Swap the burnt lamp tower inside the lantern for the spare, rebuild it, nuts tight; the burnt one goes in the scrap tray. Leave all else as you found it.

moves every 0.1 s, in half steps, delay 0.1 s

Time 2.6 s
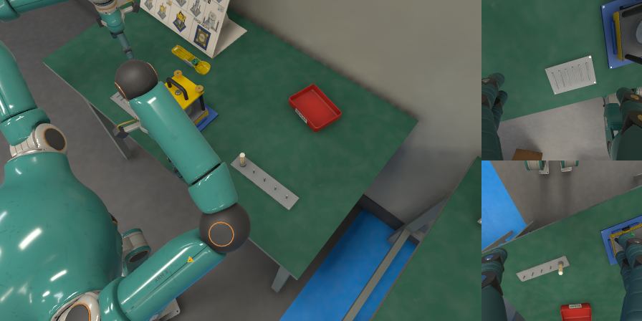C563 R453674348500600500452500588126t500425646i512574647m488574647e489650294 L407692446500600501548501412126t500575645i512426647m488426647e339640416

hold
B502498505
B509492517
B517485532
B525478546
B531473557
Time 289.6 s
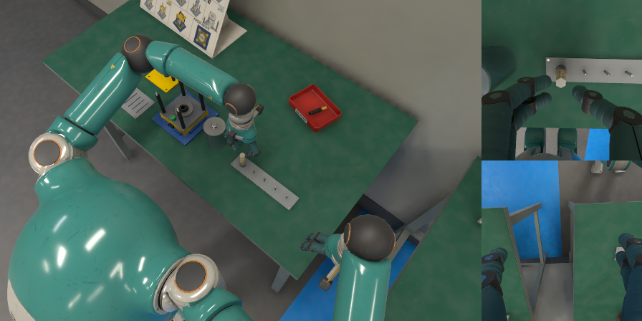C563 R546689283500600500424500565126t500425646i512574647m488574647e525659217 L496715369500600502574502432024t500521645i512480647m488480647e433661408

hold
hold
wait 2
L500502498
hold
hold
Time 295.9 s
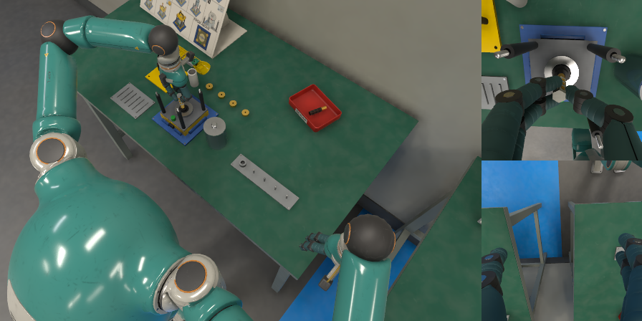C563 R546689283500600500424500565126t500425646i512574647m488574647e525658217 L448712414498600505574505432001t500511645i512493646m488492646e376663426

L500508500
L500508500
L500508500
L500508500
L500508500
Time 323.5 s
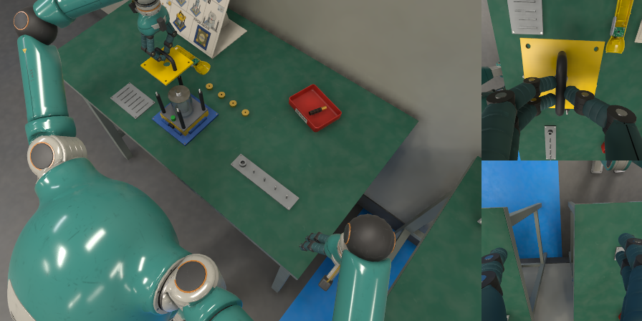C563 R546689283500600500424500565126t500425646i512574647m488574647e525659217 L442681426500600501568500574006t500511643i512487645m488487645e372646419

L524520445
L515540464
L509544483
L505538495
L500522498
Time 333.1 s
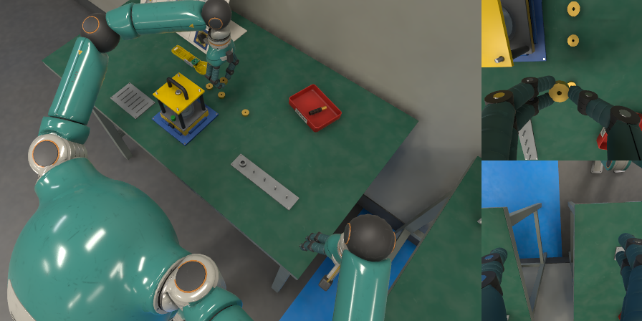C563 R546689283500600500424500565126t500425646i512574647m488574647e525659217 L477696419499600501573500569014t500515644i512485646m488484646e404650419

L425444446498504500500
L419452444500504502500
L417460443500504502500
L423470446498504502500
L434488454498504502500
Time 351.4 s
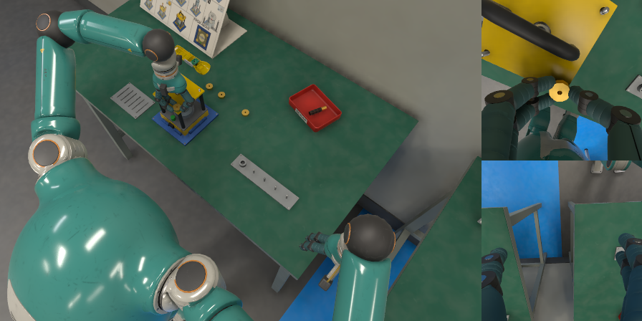C563 R546689283500600500424500565126t500425646i512574647m488574647e525659217 L449703398499600501587502451013t500516644i512485646m488485645e380654423

L498500500500610500500t500482492i500514494m500514495e501510504
L498500500500604500500t500483493i500513495m500513495
L500498500500564500500t500484493i500512495m500512495
L500500500t500485494i500511496m500511496
Lt500486494m500510496
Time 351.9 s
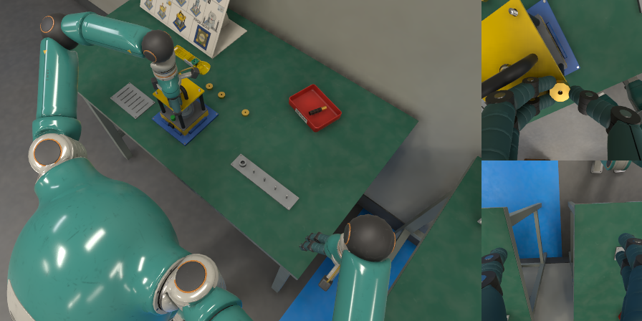C563 R546689283500600500424500565126t500425646i512574647m488574647e525658217 L449703398499600502525502403013t500516644i512485646m488485646e380657424

L500498500500500500500i500510496
Lt500487495
Lt500490496i500507497m500507497
Lt500497499i500503499m500502499
L500500500500494500500t500501500i500499500m500499500
L500500500500462500500t500502500i500498500m500498500
L502500500500428500500t500502500i500498500
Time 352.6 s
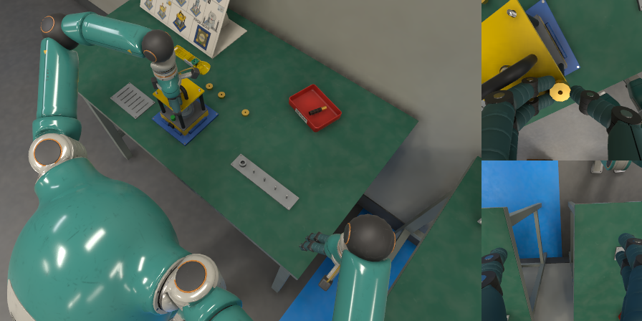C563 R546689283500600500424500565126t500425646i512574647m488574647e525658217 L449703398499600502537502407017t500518645i512484646m488483646e380656424

L502500500500406500500e497484493
L502500500500394500500
L500500502500390500500
L500500502500392500500t500499500
L502500502500390500500e495484493
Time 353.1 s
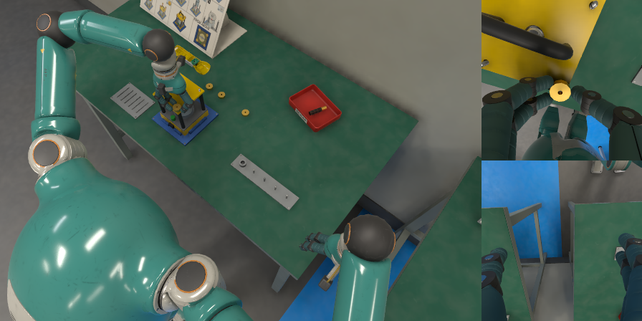C563 R546689283500600500424500565126t500425646i512574647m488574647e525659217 L449703399499600501599501487020t500519645i512482646m488482646e379653423

L500500502500388500500i500499500m500499500
L500500502500390500500
L500500502500398500500
L500500500500436500500t500501500
L500500500500478500500i500499500m500499500
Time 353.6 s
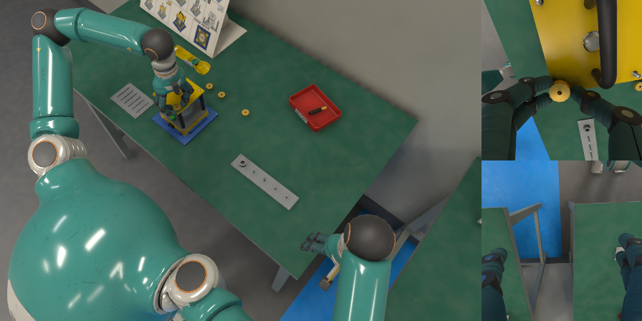C563 R546689283500600500424500565126t500425646i512574647m488574647e525659217 L449703399499600501578500563020t500519645i512481646m488481646e378651422

Le501492496
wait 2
L500500500t500498501i500503501m500503501
Lt500498500i500502500m500502500
L500500500500502500500t500488496i500510497m500509497
L500500500500508500500t500481491i500515494m500515494
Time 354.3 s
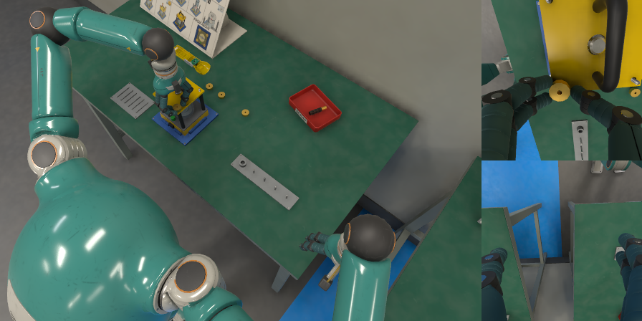C563 R546689283500600500424500565126t500425646i512574647m488574647e525659217 L449703399499600501578500563018t500517645i512482646m488483646e378650421

L500500498500538500500t500486494i500511496m500510496
L500498498500572500500t500487495i500512496m500510497
L500498498500594500500
L500498498500604500500e508508503
L500498498500608500500t500486494m500510496
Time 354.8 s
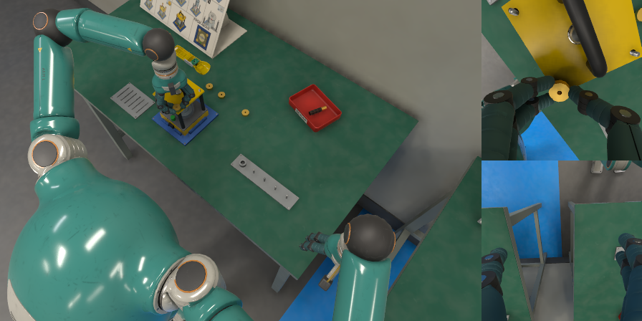C563 R546689283500600500424500565126t500425646i512574647m488574647e525659217 L449703399499600501599501511014t500516644i512484646m488485646e379652422

L498498498500610500500
L498500498500612500500t500485493i500512495m500512495e501510504
L498500498500608500500i500512496m500511496
L498498500500608498500t500486494i500511496
L498498500500602498500e499510504
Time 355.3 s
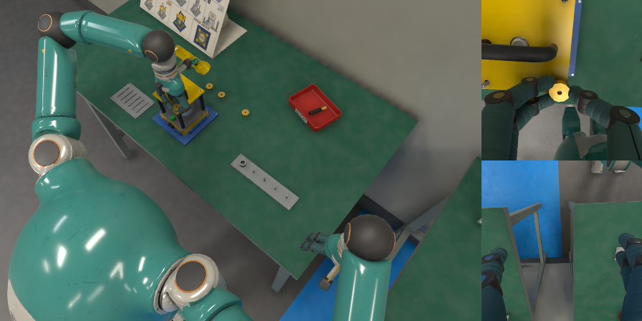C563 R546689283500600500424500565126t500425646i512574647m488574647e525659217 L449703398499600502552502414014t500516644i512484646m488485646e380656424

L498498500500564500500
L500500500500522500500
L500498500500504500500t500487495m500509497
Li500510497
Lt500490496i500508497m500507497
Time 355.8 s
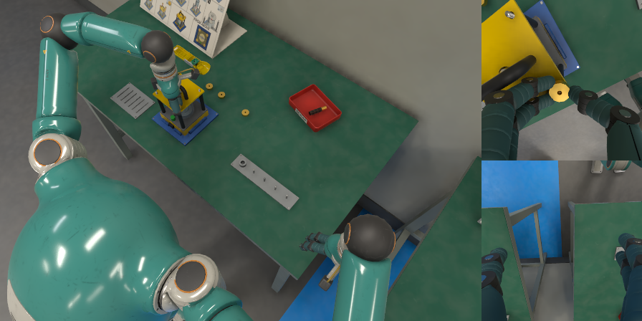C563 R546689283500600500424500565126t500425646i512574647m488574647e525658217 L449703398499600502525502403014t500516645i512484646m488485646e380656424

Lt500496498i500503499m500502499
L500500500500492500500t500501500i500499500m500499500
L500500500500462500500t500502500i500498500m500498500
L502498502500428500500i500498500m500498500
L502500502500406500500
L502500500500396500500e497484493
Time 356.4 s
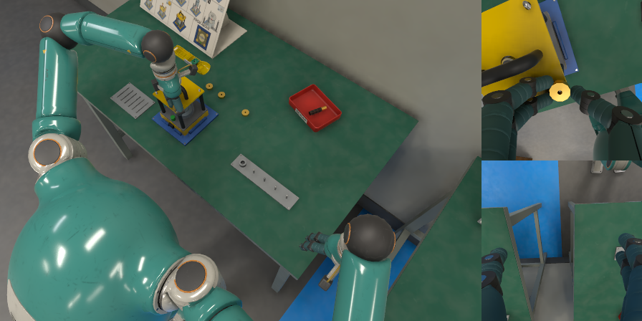C563 R546689283500600500424500565126t500425646i512574647m488574647e525658216 L449703398499600502566502425020t500519645i512482646m488482646e380655424

L502500500500392500500
L500500502500390500500
L500500502498388500500e493488495
L500500502500390500500
L500500502500390500500
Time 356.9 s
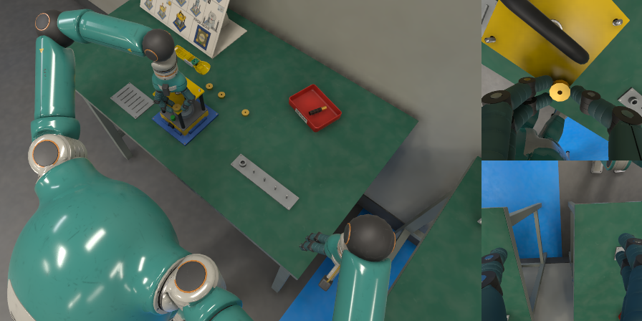C563 R546689283500600500424500565126t500425646i512574647m488574647e525659217 L449703399499600501600501509020t500518645i512481646m488482646e379652422

L500500502500398500500t500501500e495486493
L500500500500436500500
hold
hold
Lt500501500i500499500m500499500
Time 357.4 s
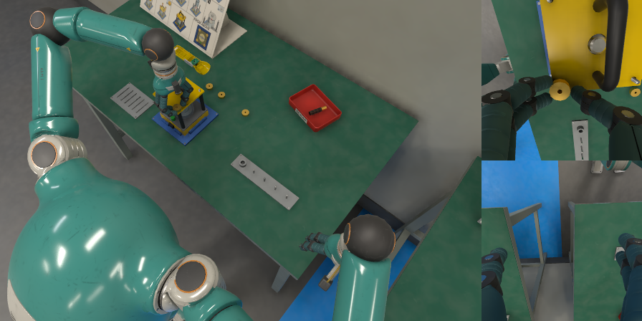C563 R546689283500600500424500565126t500425646i512574647m488574647e525659217 L449703399499600501578500563021t500520645i512481646m488481646e378650421

Lt500498501i500503501m500503501
L500500502t500494499i500505499m500504499
Lt500499500i500502500m500502500
L500502502t500495498i500505498m500505498
L500502500500506500500t500488495i500510496m500510496
L500500500500538500500t500483492i500514494m500514494
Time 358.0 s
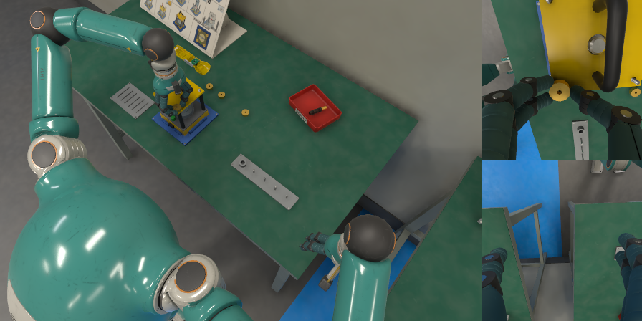C563 R546689283500600500424500565126t500425646i512574647m488574647e525659217 L449703399499600501581500558015t500516644i512484646m488484646e378650421

L500500500500572500500t500483492i500514495m500514495
L500500500500594500500t500482492i500514495m500514495e501508504
L500498498500606500500t500482492i500515495m500515495
L500498498500610500500
L498500500500610500500m500514495e503512505
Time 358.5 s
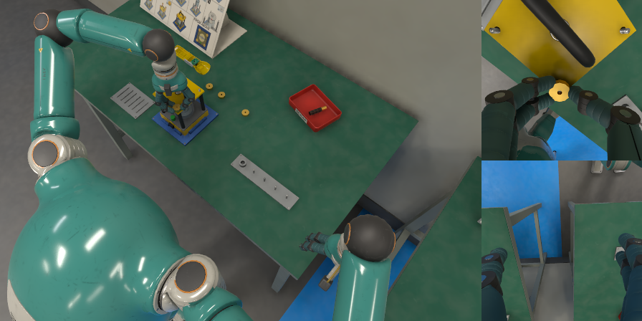C563 R546689283500600500424500565126t500425646i512574647m488574647e525659217 L449703399499600501598502480013t500516644i512485646m488485646e379653423

L498500500500610500500t500484493i500513495m500513495
L498500500500610500500t500485494i500512496m500512496
L498500500500610500500t500486494i500511496m500511496e501510504
L498500500500600500500i500510496m500510496
L500500500500564500500t500487495i500509497m500509497
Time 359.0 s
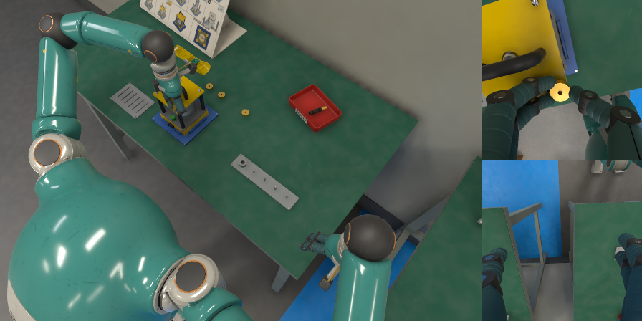C563 R546689283500600500424500565126t500425646i512574647m488574647e525658217 L448703398499600502529502404014t500516644i512485646m488485646e380656424

Lt500490496i500507497m500507497
Lt500493497i500505498m500505498
hold
Lt500494498i500504499m500504499
Lt500498500i500501500m500502500
L500500500500494500500t500501500i500499500m500499500
L500500500500462500500t500502500i500498500m500498500
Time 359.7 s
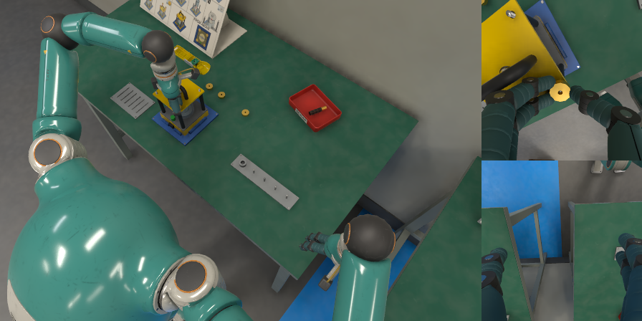C563 R546689283500600500424500565126t500425646i512574647m488574647e525658217 L448703398499600502527502404017t500518645i512484646m488484646e380657424

L502500500500428500500i500498500
L502500502500406500500e497484493
L500500502500396500500
L500500500500392500500
L502500502500390500500
